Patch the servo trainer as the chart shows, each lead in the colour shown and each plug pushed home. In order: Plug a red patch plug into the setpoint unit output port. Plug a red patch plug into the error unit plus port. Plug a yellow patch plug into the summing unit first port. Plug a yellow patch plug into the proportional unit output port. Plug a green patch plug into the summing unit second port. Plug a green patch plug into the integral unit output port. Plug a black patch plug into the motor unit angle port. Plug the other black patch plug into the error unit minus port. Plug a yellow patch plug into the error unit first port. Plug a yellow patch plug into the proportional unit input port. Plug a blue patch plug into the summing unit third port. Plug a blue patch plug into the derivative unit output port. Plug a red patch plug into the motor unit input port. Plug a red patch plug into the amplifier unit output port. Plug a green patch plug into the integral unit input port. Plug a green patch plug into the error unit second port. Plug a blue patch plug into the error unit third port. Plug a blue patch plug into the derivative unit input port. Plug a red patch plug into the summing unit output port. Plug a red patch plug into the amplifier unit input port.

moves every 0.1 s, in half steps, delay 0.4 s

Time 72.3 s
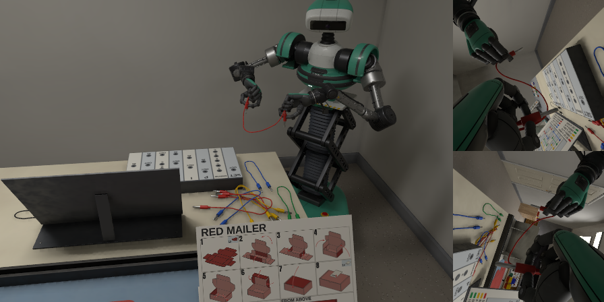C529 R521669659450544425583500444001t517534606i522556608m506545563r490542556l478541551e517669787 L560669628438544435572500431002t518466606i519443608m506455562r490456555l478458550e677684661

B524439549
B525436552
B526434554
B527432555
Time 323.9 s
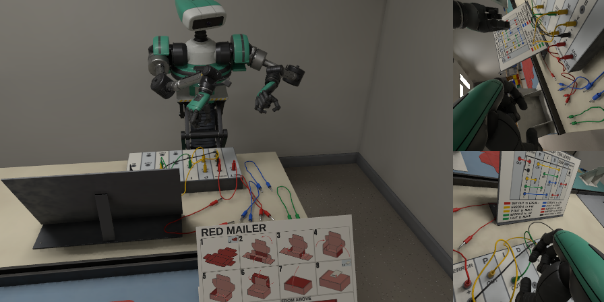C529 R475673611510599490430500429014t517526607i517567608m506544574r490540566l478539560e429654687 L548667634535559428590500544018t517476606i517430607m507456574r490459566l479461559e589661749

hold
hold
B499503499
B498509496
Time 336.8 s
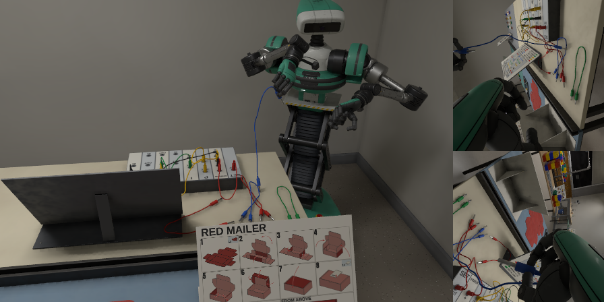C529 R546635604440580495508500400001t518534606i518557607m506545563r490543556l478542551e532631694 L612669595484557419598501481018t517476606i517430607m507456574r490459566l479461559e712662669

R508440524495482514500 L450516541497530503500
R508446524493482513500 L450518538497530503500
R506454522495484511500 L453514532494530503500
R503472514497490509500e488486510 L469508521
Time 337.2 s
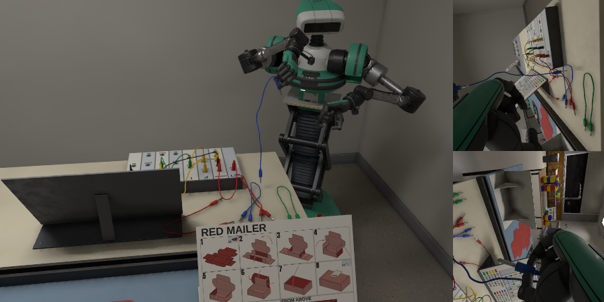C529 R547623606430568479528500404001t518534606i518557607m506545563r490543556l478542551e527627697 L598672607462553424590502457018t517476606i517430607m507456574r490459566l479461559e709666668

L489502506500506500500
hold
Lm500500501
R501498501
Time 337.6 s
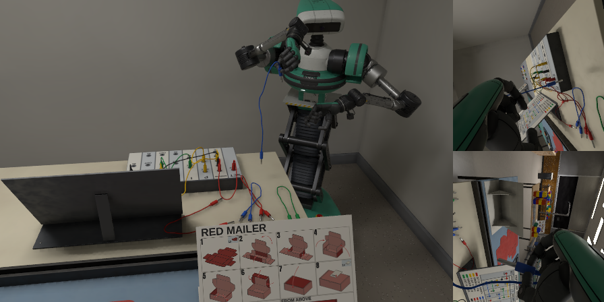C529 R548613609427561469539500408001t518534606i518557607m506545563r490543556l478542551e525625699 L588676615447550431580502440018t517476606i517430607m507456574r490459566l479461559e705670667

hold
hold
R501500501
hold
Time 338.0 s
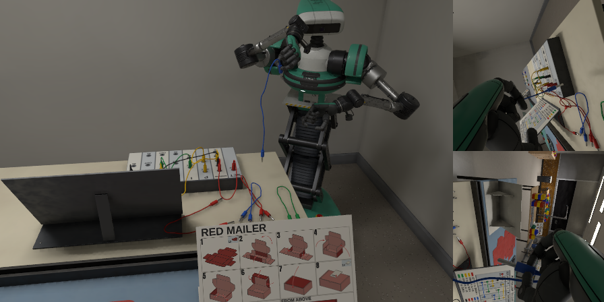C529 R548612610427560468541500409001t518534606i518557607m506545563r490543556l478542551e524624700 L587676615445550433578502438018t517476606i517430607m507456574r490459566l479461559e704671666

hold
hold
hold
hold
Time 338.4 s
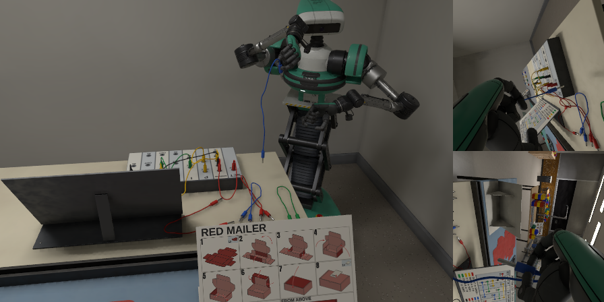C529 R548612610427560468541500409001t518534606i518557607m506545563r490543556l478542551e524623699 L587676615446550433579502438018t517476606i517430607m507456575r490459566l479460559e703671666

hold
R503484511497492506500 L481506512499512501500
R506470522495486511500 L460514522497526503500
R505468527493484513500 L448516526494532503500
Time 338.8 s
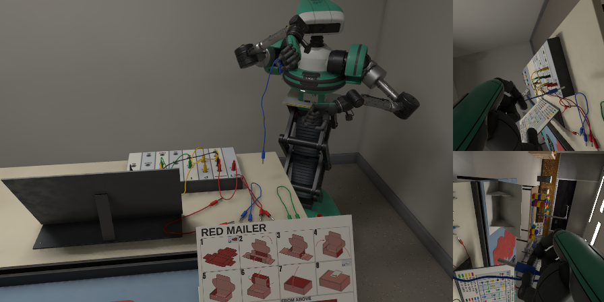C529 R548612610427560468541500409001t518534606i518557607m506545563r490543556l478542551e524624699 L587676615446550433579502438018t517476606i517430607m507456575r490459566l479461559e704671666

R506474525493482513500 L448516523494530503500e453518491
R508480524493482513500 L451516520494530503500
R508484524492482512500 L454514517494530503500
R506494520495486509500 L461514512497524503500
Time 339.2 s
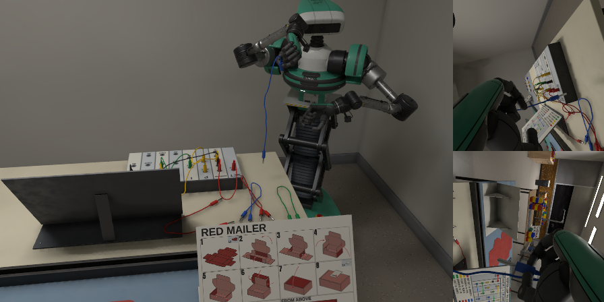C529 R549608613426555461546500411001t518534606i518557607m506545563r490543556l478542551e521623701 L581678618437548439571502429018t517476606i517430607m507456575r490459566l479461559e698675664

R505496513496490507500 L472508506499518501500
R503498506 L486504503
hold
L501500501500500500500
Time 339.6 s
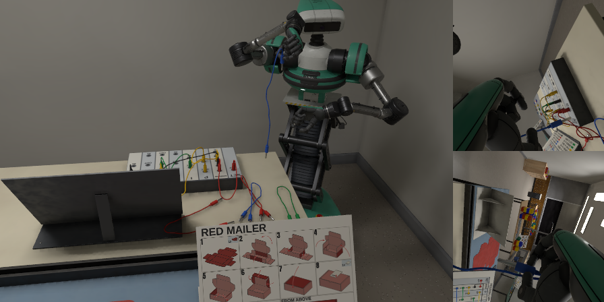C529 R551604617427547450556500417001t518534606i518557607m506545563r490543556l478542551e517623705 L572681622426545450556500417018t517476606i517430607m507456575r490459566l479461559e690677663

hold
hold
hold
hold
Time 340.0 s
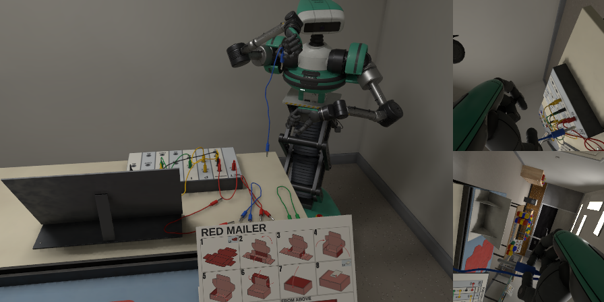C529 R551603618428544446560500420001t518534606i518557607m506545563r490543556l478542551e515624706 L567682623422544456549500413018t517476606i517430607m507456575r490459566l479460559e685679661

hold
R500500500
hold
hold
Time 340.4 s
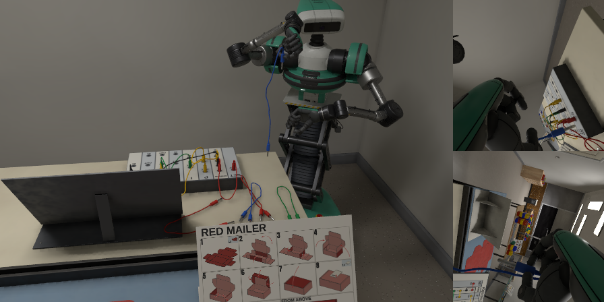C529 R551603618428544446560500420001t518534606i518557607m506545563r490543556l478542551e515624706 L568682623421544456549500413018t517476606i517430607m507456575r490459566l479461559e685679662

hold
hold
hold
Rt501507497
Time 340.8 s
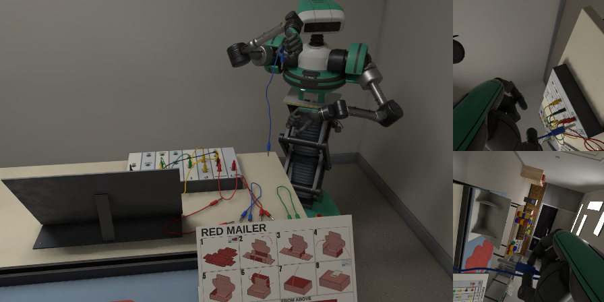C529 R551603618428544446560500420001t518534606i518557607m506545563r490543556l478542551e515624706 L568682623421544456549500413018t517476606i517430607m507456575r490459566l479460559e685679662

hold
hold
hold
hold
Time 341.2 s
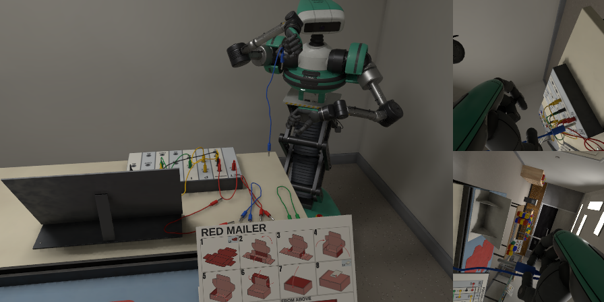C529 R551603618428544446560500420001t518534606i518557607m506545563r490543556l478542551e515624706 L568682623421544456549500413018t517476606i517430607m507456575r490459566l479460559e685679662

hold
hold
hold
hold
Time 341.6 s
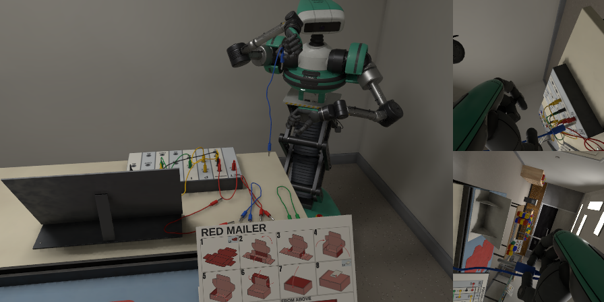C529 R551603618428544446560500420002t518534606i518557607m506545563r490543556l478542551e515624706 L568682623421544456549500413018t517476606i517430607m507456575r490459566l479461559e685679662

hold
L499498501t500501500i500499500
L493500499500494500500t499506500i499494500
L484500496500486500500
L474500492499476499500
L466500490500470497500
L463500490501468499500
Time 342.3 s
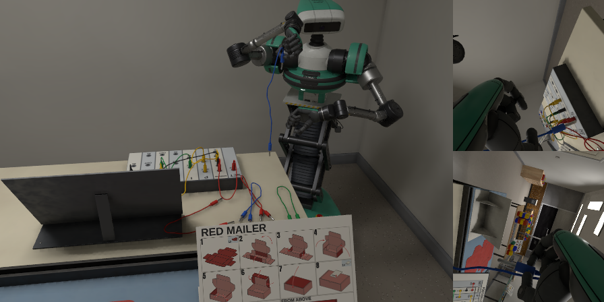C529 R551603618428544446560500420002t518534606i518557607m506545563r490543556l478542551e515624706 L567682623422544456549500413019t517477606i517429607m507456575r490459566l479461559e685679661

L462500491500466500500
L463500493500466500500
L463500490500466500500
L463500490499466499500
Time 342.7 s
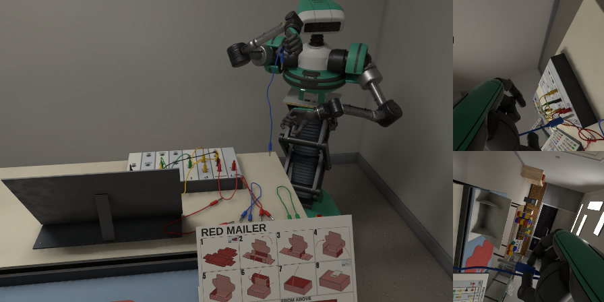C529 R551603618428544446560500420002t518534606i518557607m506545563r490543556l478542551e515624706 L563682621430545445561499421027t516482606i516424608m507456575r490459566l479461559e683678661

L463500490499468499500
L470500491500472500500
L479500494500480500500
L489500497500488500500
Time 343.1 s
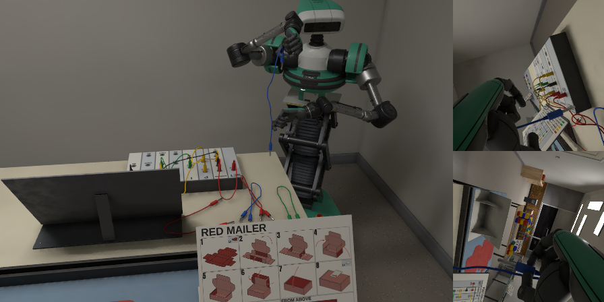C529 R551603618428544446560500420002t518534606i518557607m506545563r490543556l478542551e515624706 L555683618445546430579500438027t516482606i516424608m507456575r490459566l479461559e676680660

hold
hold
hold
L500508497t500498500i500503500
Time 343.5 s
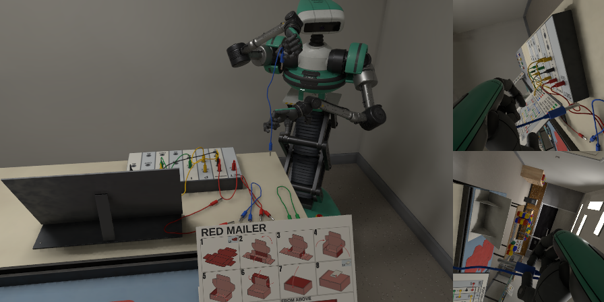C529 R551603618428544446560500420002t518534606i518557607m506545563r490543556l478542551e515624706 L549683616460546421589499454027t516482606i516424608m507456575r490459566l479461559e666684662

L496518493i500502500
L493528490t500492499i501507498m500500498r500500498l500500499
L491534489t500498500i500501500m499500500r500501500l500501500
L491540486t501495499i501506498m500500498r500500499l500500499
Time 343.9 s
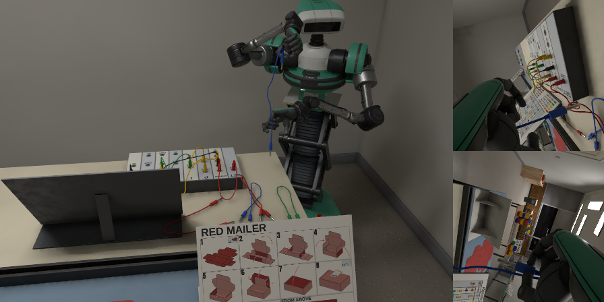C529 R551603618428544446560500420002t518534606i518557607m506545563r490543556l478542551e515624706 L549683616462546420590499456027t516482606i516424608m507456575r490459566l479461559e665685662

L490538488t501503501i500499501m500500501r500500501l500500501
L491530489t501500500i500502500m500500501r501500500l501500500
L494522492t500502501i500497502r500500501l501500501
L497512497i500498501
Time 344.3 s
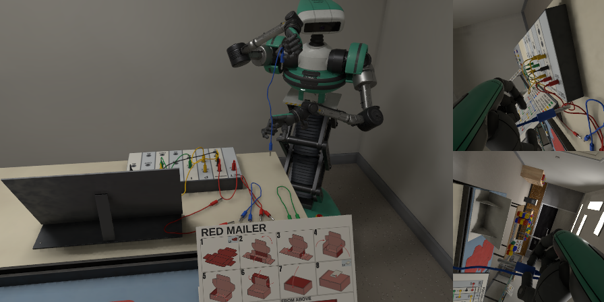C529 R551603618428544446560500420002t518534606i518557607m506545563r490543556l478542551e515624706 L548689613462546420590499456019t516477606i517429607m506456574r490460566l478461559e664686663

hold
hold
hold
L500496497t500495500i500505500
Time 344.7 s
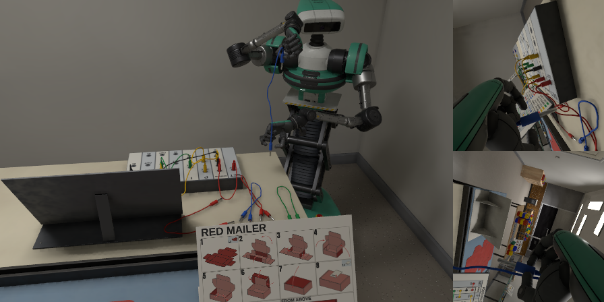C529 R551603618428544446560500420002t518534606i518557607m506545563r490543556l478542551e515624706 L546696611462546420590499456020t517478606i517429608m506456574r490460566l479461559e663687664

Rt500506498 L498494493
Rt500505498i501494497 L498494493i500505500
L498494496i500505500
L499496499t500499500i500505500
Lt501498500i501505500
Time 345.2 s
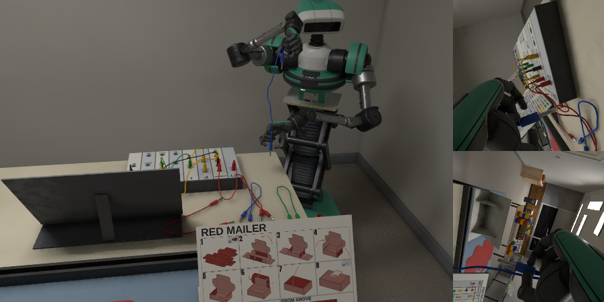C529 R551603618428544446560500420002t518534606i518557607m506545563r490543556l478542551e515624706 L546695611462546420590499456017t517476607i517431608m506456574r490460566l479461560e663687664

Ri501495497 Lt501497500i501505500
Rt501505498 Lt500496500i501505500
Lt500496500i501505500
Lt500496500i501506500
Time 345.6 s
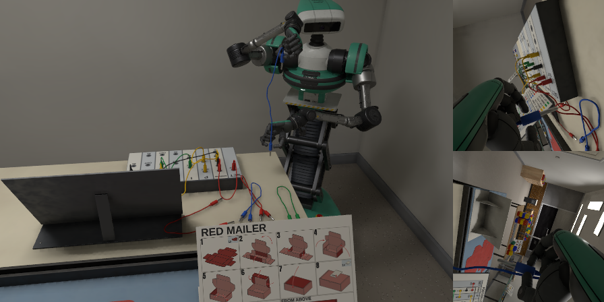C529 R551603618428544446560500420002t518534606i518557607m506545563r490543556l478542551e515624706 L545695610462546420590499456011t517473607i518436608m506457574r490460566l479461560e663686663

Lt500499499i500501499
Lt500497498i500504497m500500499r500500499l500500499
Lt501492495i501508494m500500497r500500497l500500497
R499500501 Lt501488494i502512493
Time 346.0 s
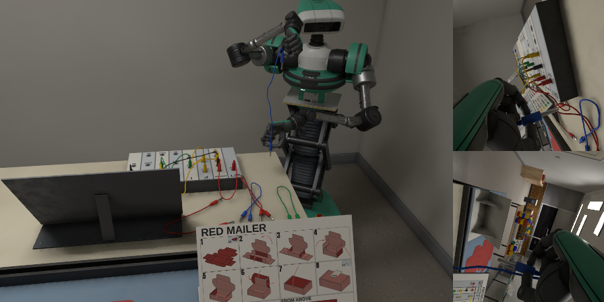C529 R551603618428544446560500420002t518534606i519557607m506545563r490543556l478542551e515624706 L545695610462546420590499456004t518468607i519442609m506457574r490460566l479461560e662686663

R486512506500494500500 Lm500500497r500500497l501500497
R471528511500488500500 L503500500m500500497r500500497
R452550516500482500500 L516498498m500500497l501499498
R444568519499476499500 L532496495m500500497r500500497l500500498
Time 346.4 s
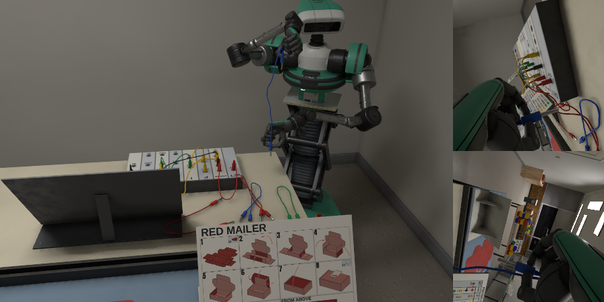C529 R551603618428544446560500420002t518534607i519557607m506545563r490543556l478542551e515624706 L545695610462546420590499456002t518467606i519443607m506456572r490460564l479461558e662686663

R447580519500472500500 L552492491499502501500
R454584517500472500500 L568486487i502512494m500500497r500499497l500500498
R464588512500474500500t500507497i501493497 L576482484
R472592509501476499500t500505497i501495497 L576478481t501489495m500500497r500499498l500499498
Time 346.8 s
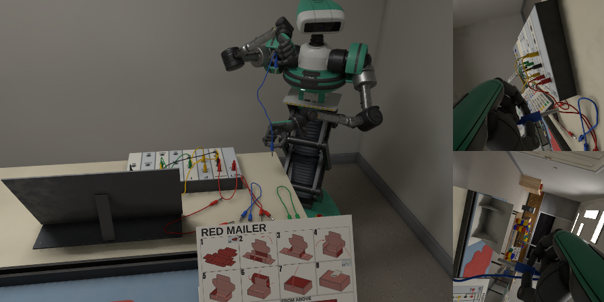C529 R543613621436544437570500428002t518534607i519557607m506545563r490543556l478542551e505634715 L549694609462546420590499456001t518466606i519443608m506456568r490460561l479460555e666686663

R479596505501476499500t500505498i501495498 L572472480
R484596502500476500500 L570466478500502500500t501489494i502513493m500499498r500499498l500499499
R492596500500478500500 L565460481499502501500
R499596499500480500500i501495497 L559452484499502501500
